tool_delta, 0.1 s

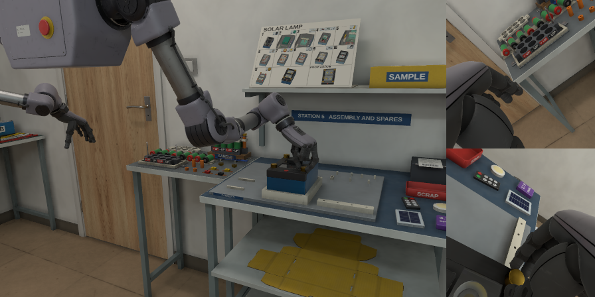R 257 323 1064, 1 100 0, 82 0 -58, 17, tips 15 30 124, 22 63 126, 5 62 125, -12 43 56, -28 40 51. L -578 273 1305, 0 100 0, -48 0 -88, 96, tips 15 12 123, 26 -105 124, 5 -106 125, -16 -106 122, -40 -102 103. Base. Camera 451, -1 23 97, 100 3 0

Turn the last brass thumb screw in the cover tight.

R500500500500500500503t500498500i500503500m500503500r500499501l500500500 L500500500t500500500 B500500500
